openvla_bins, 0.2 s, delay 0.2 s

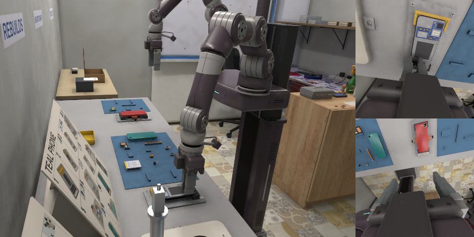R -114 -253 1358, -6 93 35, -32 -35 88, 94. L 31 210 857, -7 93 35, -32 -35 88, 15. Base. Camera 534, 6 -93 -35

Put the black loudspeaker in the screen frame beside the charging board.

128 128 128 128 128 128 255 128 128 128 128 127 128 82 128 128 128
